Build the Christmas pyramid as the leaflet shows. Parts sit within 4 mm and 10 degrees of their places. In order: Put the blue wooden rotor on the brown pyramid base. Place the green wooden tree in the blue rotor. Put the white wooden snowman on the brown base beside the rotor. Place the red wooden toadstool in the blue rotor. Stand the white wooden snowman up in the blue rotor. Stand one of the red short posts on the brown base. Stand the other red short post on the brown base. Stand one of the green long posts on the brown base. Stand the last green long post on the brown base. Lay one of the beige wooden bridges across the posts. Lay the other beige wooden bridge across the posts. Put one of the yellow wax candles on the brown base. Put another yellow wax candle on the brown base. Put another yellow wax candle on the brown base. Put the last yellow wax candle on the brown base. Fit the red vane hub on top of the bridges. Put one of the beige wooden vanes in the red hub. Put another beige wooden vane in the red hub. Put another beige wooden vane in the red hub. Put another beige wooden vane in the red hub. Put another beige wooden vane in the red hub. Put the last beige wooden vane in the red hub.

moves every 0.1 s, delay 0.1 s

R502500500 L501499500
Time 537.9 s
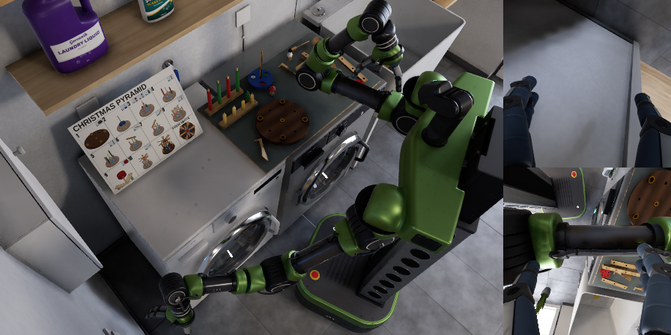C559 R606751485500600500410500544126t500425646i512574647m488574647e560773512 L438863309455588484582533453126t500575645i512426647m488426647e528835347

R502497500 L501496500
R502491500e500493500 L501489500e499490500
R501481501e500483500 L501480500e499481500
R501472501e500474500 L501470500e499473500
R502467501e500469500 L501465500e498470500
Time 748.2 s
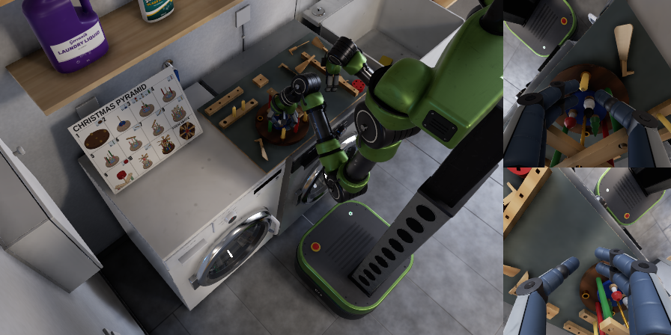C559 R579801524502600494507494400021t500481645i512519647m488519647e650785480 L533807479506600501401506510020t500519645i512481647m488481647e580785406

hold
L493498496500501501500t500504501i500497500m500497500
L483497492500502501500t500510501i500491500m500491500
L467495489499505501500t500509500
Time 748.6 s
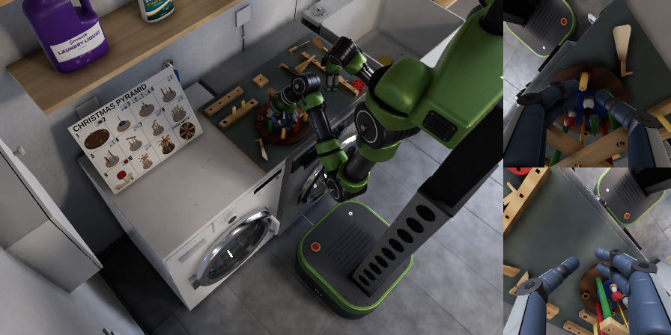C559 R579801524502600494507494400021t500481645i512519647m488519647e650785480 L532806479506600501401506511023t500521646i512480647m488480647e580785406

L453494489499508501500
L441492497499511501500
L433492508499512502500
L432492524499511503500
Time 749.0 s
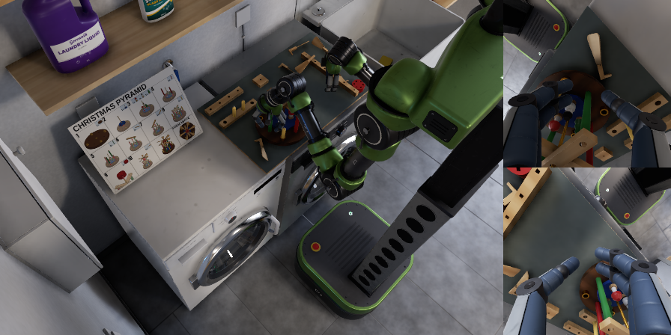C559 R579801524502600494507494400021t500481645i512519647m488519647e650785480 L518805477505600499402505519038t500528645i512473647m488473647e578785408

L435494537500509503500
L441497549
L448499557501503503500
L457502560502501503500
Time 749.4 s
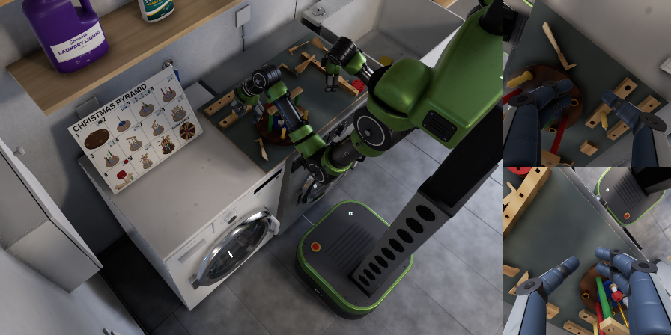C559 R579801524502600494507494400021t500481645i512519647m488519647e650785480 L498804487503600498404504528039t500528645i512473647m488472647e566781420

L466504558502500503500
L476507549
L485509538502499502500
L493513524
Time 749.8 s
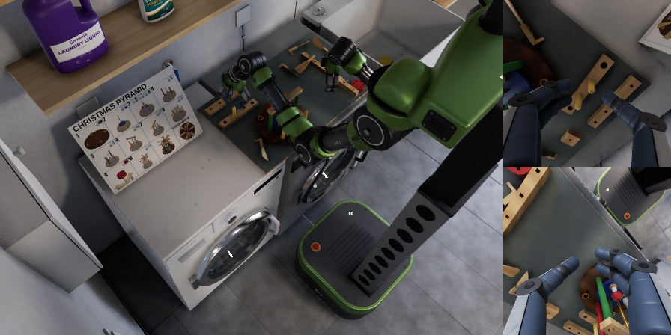C559 R579801524502600494507494400021t500481645i512519647m488519647e650785480 L486806505501600499404501528039t500528645i512473647m488472647e554773436

L498516512
L500513504
hold
hold
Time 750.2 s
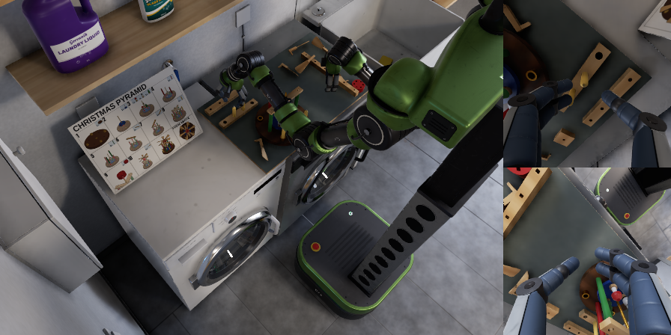C559 R579801524502600494507494400021t500481645i512519647m488519647e650785480 L485810509500600500404500527039t500528645i512473647m488472647e554772437

hold
L501500499
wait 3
L502505499t500495500i500506500m500505500
L503512499
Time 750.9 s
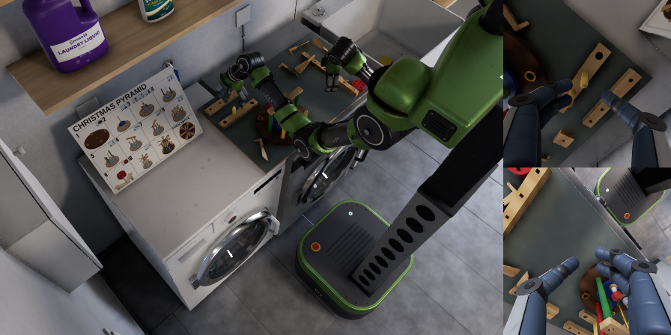C559 R579801524502600494507494400021t500481645i512519647m488519647e650785480 L485810509500600500404500527038t500528645i512473647m488472647e554772437

L503520498m500505500
L503525498t500495500i500506500m500505500
L502524499t500496500i500506500m500505500
L501520499t500496500m500505500
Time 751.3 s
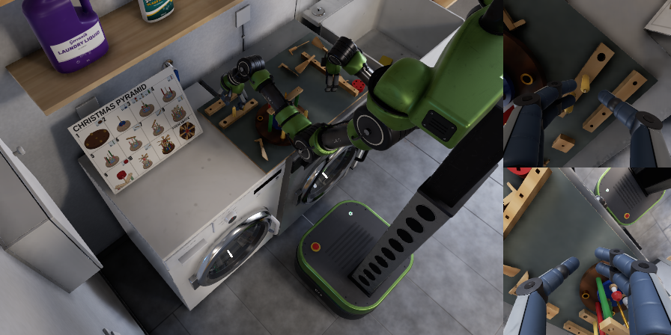C559 R579801524502600494507494400021t500481645i512519647m488519647e650785480 L486816508500600500404500527026t500522645i512480647m488478647e555773435

L501513500t500496500i500506500m500505500
L501508499t500496500i500506500m500505500
Lt500496500i500506500m500505500
Lt500496500i500506500m500506500
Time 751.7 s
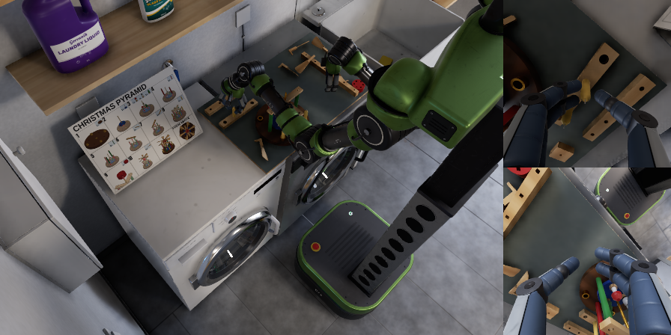C559 R579801524502600494507494400021t500481645i512519647m488519647e650785480 L486820508500600500404500527015t500517645i512486647m488484647e555773435

Lt500496500i500506500m500506500
Lt500496501i500506500m500506500
Lt500496500i500506499m500506499
Lt500499499i500502499m500502499
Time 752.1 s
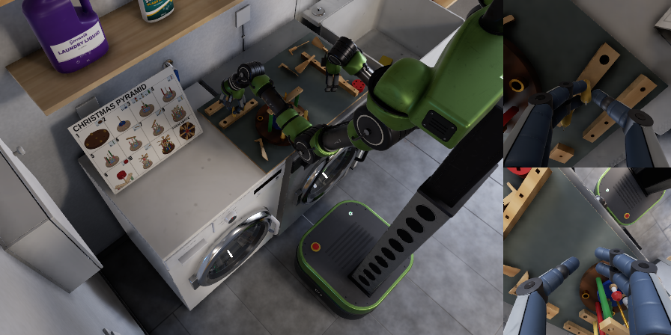C559 R579801524502600494507494400021t500481645i512519647m488519647e650785480 L486821508500600500404500527006t500514646i512492647m488489647e556773435

Lt500496497i500503498m500504498
Lt500492496i500504498m500506497
L500498500t500491496i500505498m500507497
L500490499
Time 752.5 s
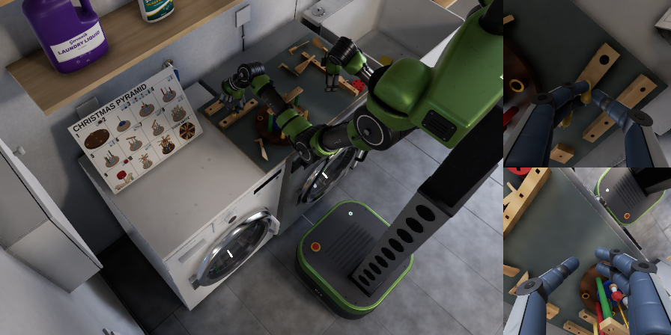C559 R579801524502600494507494400021t500481645i512519647m488519647e650785480 L486821508500600500404500527003t500513645i512494646m488491647e556773435

L501481499m500508497
L506474498500499500500
L515471496499497499500
L530468494499493497500
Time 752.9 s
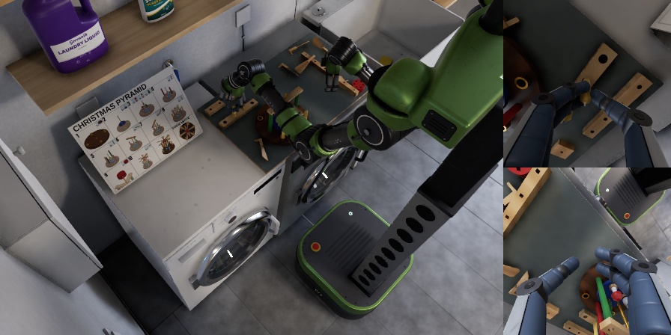C559 R579801524502600494507494400021t500481645i512519647m488519647e650785480 L486817508500600500404500527001t500512644i512495646m488491647e555773435

L544466492499490495500
L555467489499488494500
L559470487499489494500
L552479487499491495500
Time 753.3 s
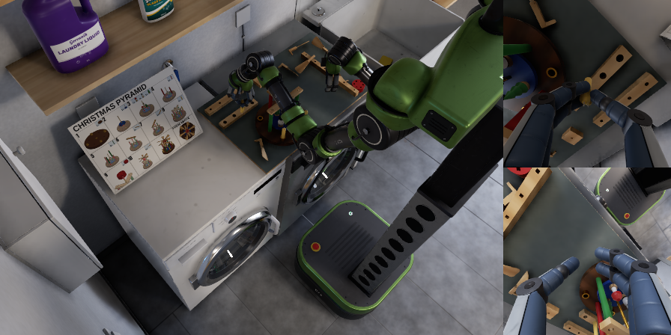C559 R579801524502600494507494400021t500481645i512519647m488519647e650785480 L499806506505600500402504517001t500511644i512495646m488490647e561776434

L542489488499493496500
L526501491
L514510495
L506511497
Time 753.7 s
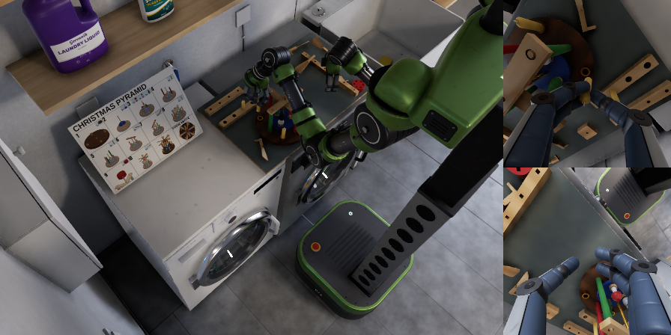C559 R579801524502600494507494400021t500481645i512519647m488519647e650785480 L511803503508600500401508511001t500511644i512495646m488490647e564777432

hold
hold
hold
hold
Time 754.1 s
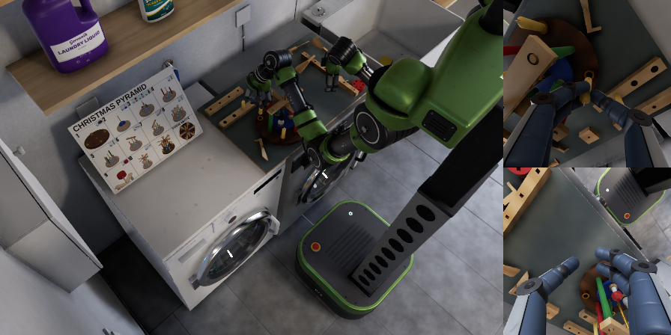C559 R579801524502600494507494400021t500481645i512519647m488519647e650785480 L512805503509600499401509510001t500511644i512495646m488490647e565778431

hold
L501502499t500494498i500503499m500509496
L501504498501500501500
L501506498
L501507498502500501500
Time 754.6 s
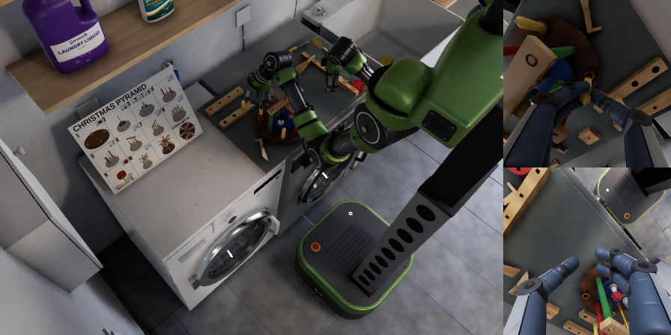C559 R579801524502600494507494400021t500481645i512519647m488519647e650785480 L512807502508600500401508510001t500512644i512495646m488491646e566778430

L501507499
L501507499
L501507499
L501507499
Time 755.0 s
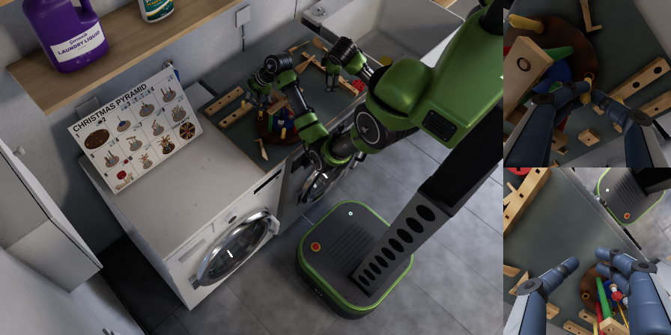C559 R579801524502600494507494400021t500481645i512519647m488519647e650785480 L512809502508600501401508510001t500512644i512495646m488491646e566779429

L501507499
L501507499
L501507499
L500507499
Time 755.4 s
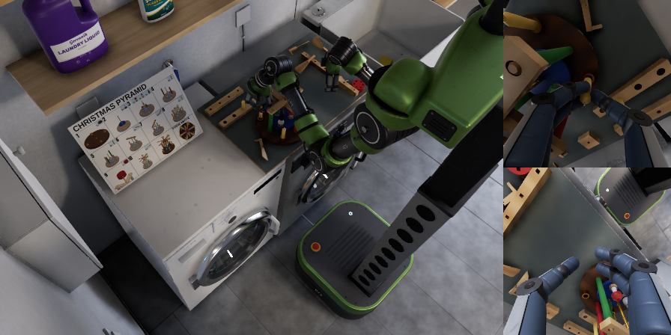C559 R579801524502600494507494400021t500481645i512519647m488519647e650785480 L512811502508600501401508510001t500512644i512495646m488491646e567779428

L500507499
L500507499
L501507499
L501507500
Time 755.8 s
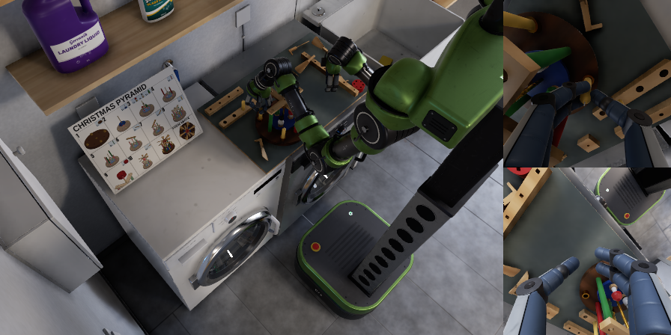C559 R579801524502600494507494400021t500481645i512519647m488519647e650785480 L512814502508600501401508510001t500512644i512495646m488491646e567779427

L501508500
L501508500
L501508499
L501509499i500501499
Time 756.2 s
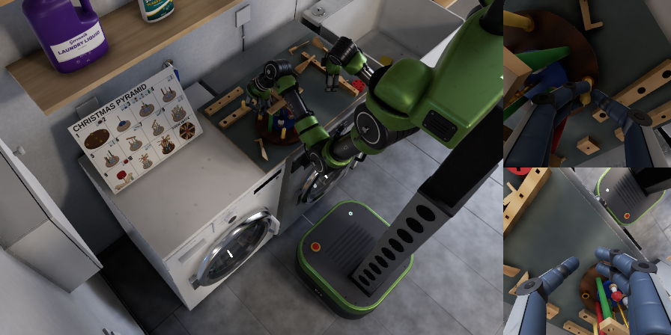C559 R579801524502600494507494400021t500481645i512519647m488519647e650785480 L512815502508600501401507510001t500512644i512496646m488491646e567780427

hold
hold
L501499499
hold
hold
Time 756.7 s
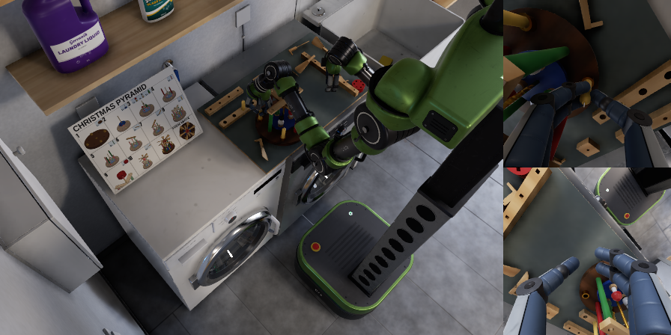C559 R579801524502600494507494400021t500481645i512519647m488519647e650785480 L512816502508600501401507510001t500512644i512495645m488491646e567780427

hold
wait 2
Rt500496500i500503500m500503500 L501499499t500495498i500501500m500507497
Rt500491500i500509500m500509500 Lt500498499m500503499
Lt500501500i500499500m500499500
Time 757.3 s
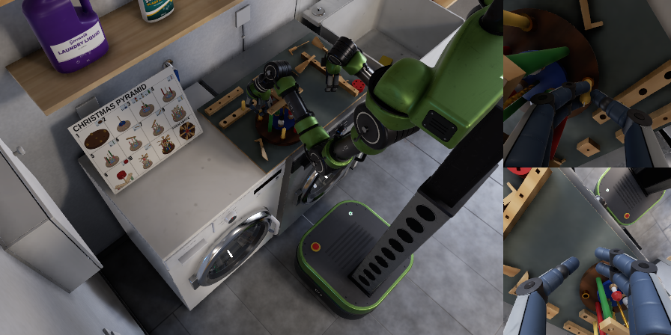C559 R579801524502600494507494400022t500480646i512519647m488519647e650785480 L512816502508600501401508510001t500512644i512495645m488491646e567780427

Rt500494500 Lt500502500i500498500m500498500
Lt500503500i500496500m500497500
R500499499 L500497499t500504500i500495500m500496500
R494495500500499500500 L500491499t500507501i500488501m500492500
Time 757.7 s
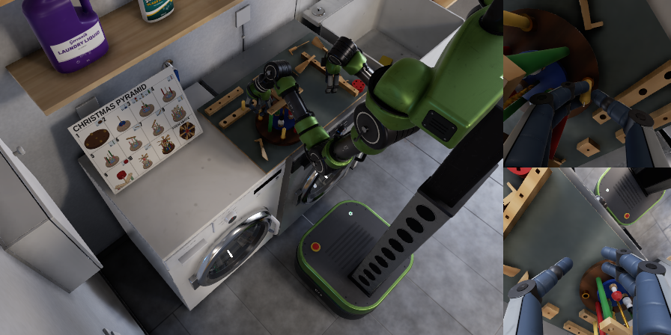C559 R579801524502600494507494400038t500472646i512527647m488527647e650785480 L512816502508600501401508510005t500514644i512494646m488489646e567780427

R485489501500496500500 L499482499t500504501i500488501
R471482503501492501500 L499474499i500492501m500496500
R458476504501488501500 L497468499
R445474504501484501500 L493467495
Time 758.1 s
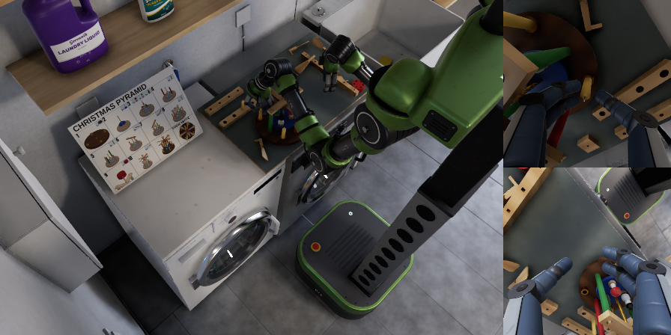C559 R576799525502600494510494401039t500472646i512528647m488528647e646784482 L512812502508600501401508510020t500519645i512482646m488482646e567779428

R436475503501481501500 L487468489
R429479501502478502500 L482469475
R425485499502477502500 L479470460
R423490497502476503500 L483476444
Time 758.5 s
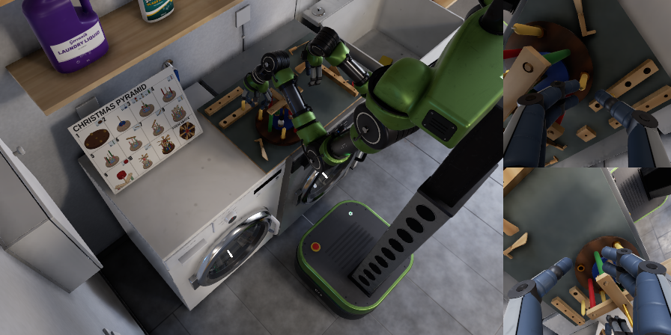C559 R555791526503600496531496405039t500472646i512528647m488528647e627777487 L508802498508600501401508510020t500519645i512482647m488482646e564779428

R423496495502477502500 L489485432
R423501493501477502500 L495496430
R423505491501477502500 L498505435499500500500
R424511490501477502500 L498510449
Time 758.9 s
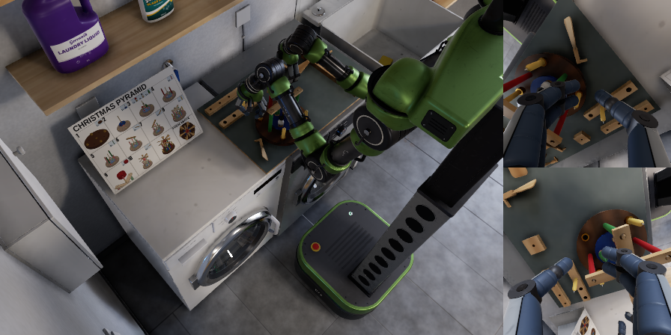C559 R534790525502600498551497414039t500472646i512528647m488528647e616772488 L504797482508600502401508510020t500519645i512482647m488482646e566781420

R425516489501478503500 L498511463
R429523488501479503500 L499507478
R434528487500480503500 L500504489
R447534487500483502500
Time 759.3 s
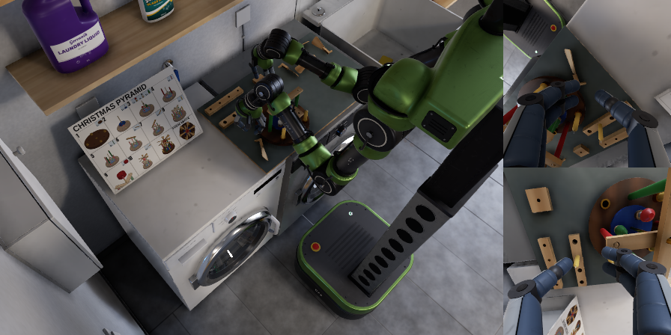C559 R510794521502600499570498428039t500472646i512528647m488528647e603762489 L504800468508600501401508510020t500519645i512482647m488482646e571784412

R462537490500487502500
R478535493
R490530496
R498520498
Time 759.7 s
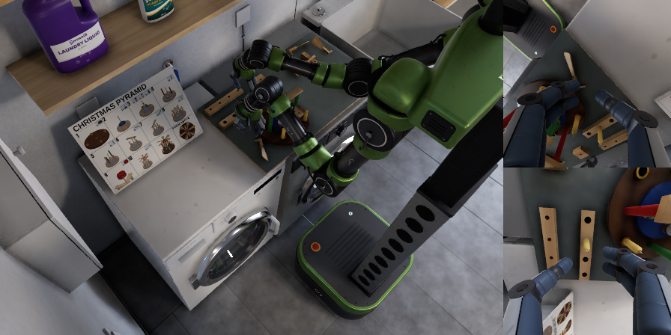C559 R495806518501600500580499440039t500472646i512528647m488528647e594753489 L503801467508600501401508510020t500519645i512482647m488482646e571784411

R501511499500499501500
hold
hold
hold
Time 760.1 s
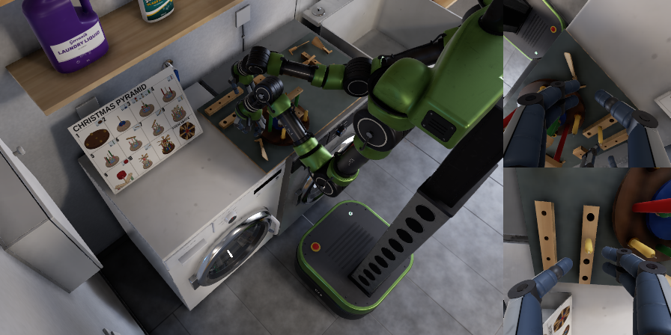C559 R495810517500600500581500441039t500472646i512528647m488528647e594753489 L504801467508600501401508510020t500519645i512482647m488482646e571784411

hold
R502505501t500504500i500495500m500496500
R503512501t500505500i500494500m500495500
R503520501t500505500m500495500
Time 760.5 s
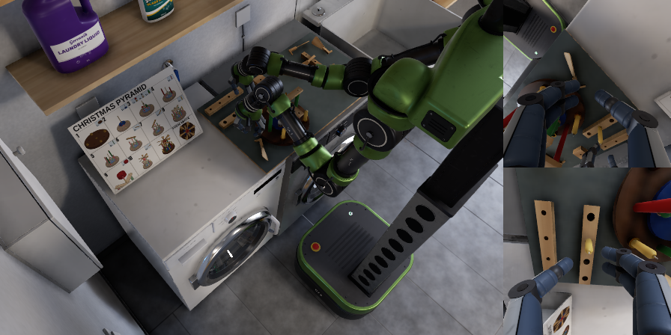C559 R495811517500600500581500441034t500474646i512524647m488525647e594753489 L504801467508600501401508510020t500519645i512482647m488482646e571784411

R503524500t500505500i500494500m500495500
R502523500t500505500i500494500m500495500
R502519500t500505500i500494500m500495500
R502513500t500505500i500494500m500495500
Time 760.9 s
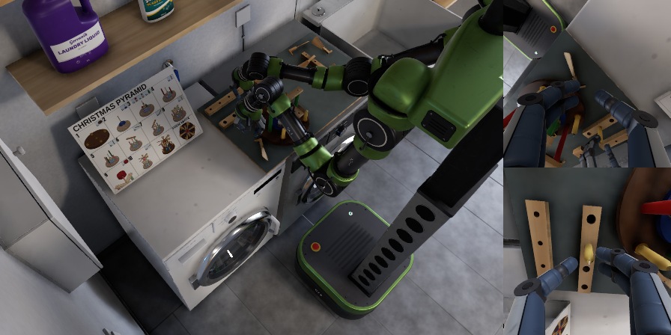C559 R495819518500600500581500441022t500480646i512518647m488520647e594753489 L504801467508600501401508510020t500519645i512482647m488482646e571784411

R501507500t500505500i500494500m500495500
Rt500505500i500494500m500495500
R501501500t500505500i500494500m500495500
Rt500505500i500494500m500495500
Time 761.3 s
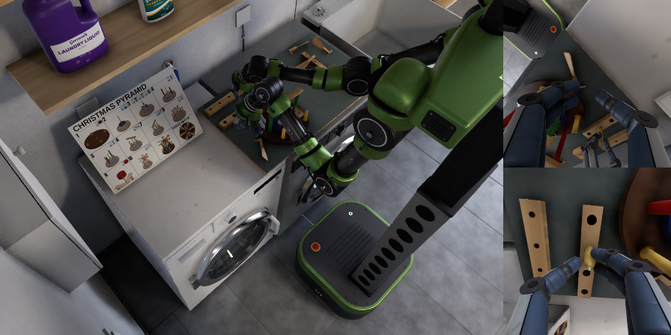C559 R495820518500600500581500441011t500485646i512512647m488515647e593752489 L504801467508600501401508510020t500519645i512482647m488482646e571784411

Rt500505500i500494500m500495500
Rt500505500i500494500m500495500
Rt500502499i500498499m500498499
Rt500505497i500496497m500496498
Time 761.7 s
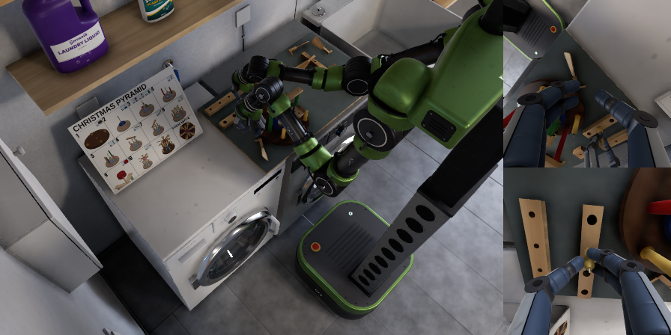C559 R495821518500600500581500441004t500489646i512508648m488511647e593752489 L504801467508600501401508510020t500519645i512482647m488482646e571784411

R502499500t500509496i500493496m500494497
R502497500t500509496m500493497
R502490500m500493497
R502482500m500492497
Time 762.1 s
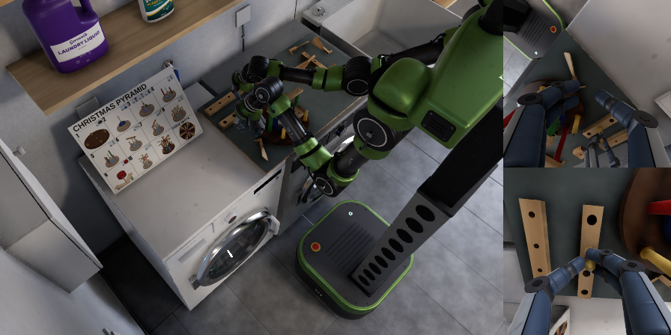C559 R495820518500600500581500441001t500490645i512505646m488511647e594752489 L504801467508600501401508510020t500519645i512482647m488482646e571784411

R504472500500503500500
R508463501500507500500i500497499
R518455505499515499500
R529450509499522498500i500495498m500493497
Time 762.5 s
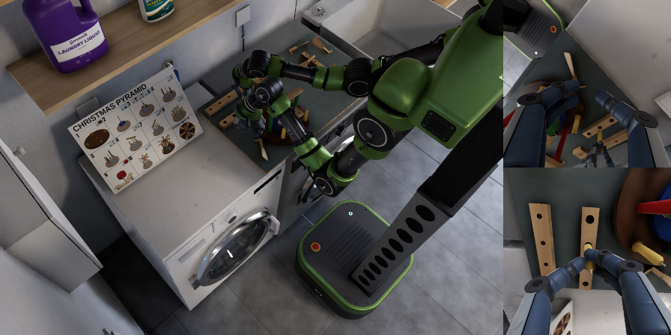C559 R497811518500600500577500437000t500491645i512505646m488511647e595755489 L504801467508600501401508510020t500519645i512482647m488482646e571784411

R543450515498529497500
R554455519498533497500
R564467521497536497500
R570480520497536498500
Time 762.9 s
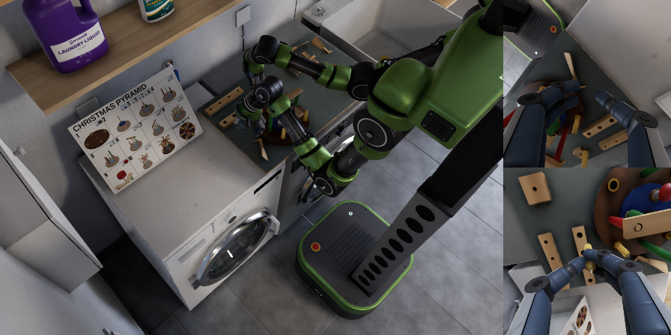C559 R508798522501600498558497418000t500491645i512503645m488511647e599758489 L504801467508600501401508510020t500519645i512482647m488482646e571784411

R572496515496535498500i500498499m500492497
R568509508496533499500
R556519501496529499500
R541525495497523499500
